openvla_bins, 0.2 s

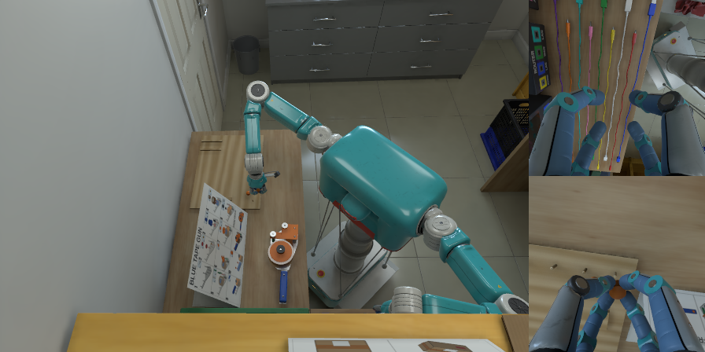R -27 61 1598, 6 54 84, -63 68 -39, 12, tips 0 -12 123, 13 0 122, 0 14 123, -12 0 123. L 378 444 1099, 5 55 83, -79 -49 37, 40, tips 0 27 123, 27 0 123, 0 -27 123, -27 0 123. Camera 1476, -5 -55 -83

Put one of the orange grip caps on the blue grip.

136 160 106 127 126 127 0 128 128 128 128 128 128 128 128 128 128 128 128 128 128 128 128 128 128 81 128 128 128 128 128 128 128 128 128 128 128 128
